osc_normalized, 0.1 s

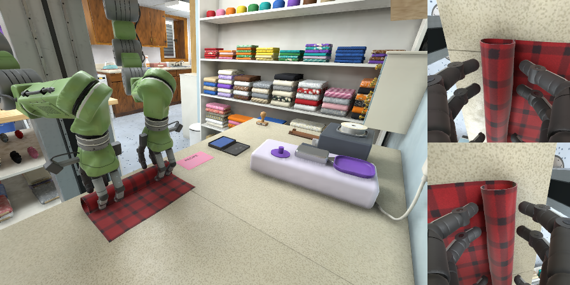R 448 -118 35, -20 0 -98, -98 1 20, 50, tips 18 -33 147, 18 33 146, -18 33 147, -18 -33 147. L 449 38 35, -20 0 -98, 98 -2 -20, 50, tips 19 33 146, 18 -33 146, -18 -33 146, -18 33 146. Base. Camera 917 -250 358, -58 70 -41, 77 64 1

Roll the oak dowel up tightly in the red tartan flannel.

[-0.050, -0.002, 0.058, -0.013, -0.083, 0.004, 0.13, 0.000, 0.000, 0.000, 0.000, 0.000, 0.000, 0.000, 0.000, 0.000, 0.000, 0.000, 0.000, -0.058, 0.003, 0.061, 0.002, -0.081, -0.007, 0.13, 0.000, 0.000, 0.000, 0.000, 0.000, 0.000, 0.000, 0.000, 0.000, 0.000, 0.000, 0.000, 0.000, 0.000, 0.000]
